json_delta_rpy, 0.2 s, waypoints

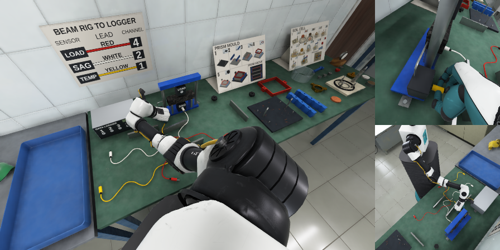R 495 -461 27, 30 -10 -95, -58 -80 -10, 0, tips 16 38 105, 18 58 107, 7 45 62, -10 43 56, -22 42 51. Base. Head -55 51. Camera 34 -65 703, 36 -51 -78, -82 -57 0

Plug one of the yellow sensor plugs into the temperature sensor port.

{"arm": {"position": {"x": 7.9, "y": -3.1, "z": 3.0}, "rotation": {"roll": -0.4, "pitch": -0.4, "yaw": -0.3}, "thumb": {"thumb_x": 5.7, "thumb_y": 21.4, "thumb_z": -14.6}, "index": {"index_x": 5.0, "index_y": -22.3, "index_z": -15.8}, "middle": {"middle_x": 0.0, "middle_y": 0.0, "middle_z": -0.1}, "ring": {"ring_x": -0.1, "ring_y": 0.0, "ring_z": -0.1}, "little": {"little_x": 0.3, "little_y": 0.0, "little_z": 0.1}}, "base": {"forward": 0.1, "left": -0.1, "turn_left": 0.0}, "head": {"pan": 0.1, "tilt": 0.0}}
